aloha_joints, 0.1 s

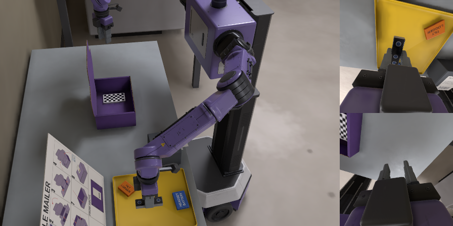R joints 133 56 43 108 -45 -89 38, 481 -289 182, 0 0 -100, 48 -88 0, 40. L joints 129 61 17 70 -37 -74 2, 499 580 91, 0 1 -100, -14 -99 -1, 27. Torso joints 768. Base. Camera 664 1267 1147, -23 -69 -68, -95 30 2
[2.253, 1.069, 0.291, 1.221, -0.640, -1.300, 0.030, 0.29, 2.322, 0.982, 0.747, 1.889, -0.780, -1.559, 0.656, 0.43, 0.768, 0.000, 0.000, 0.000]

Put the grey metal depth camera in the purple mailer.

[2.366, 1.029, 0.246, 1.462, -0.719, -1.251, 0.239, 0.22, 2.324, 0.983, 0.747, 1.891, -0.780, -1.559, 0.656, 0.43, 0.768, 0.000, 0.000, 0.001]
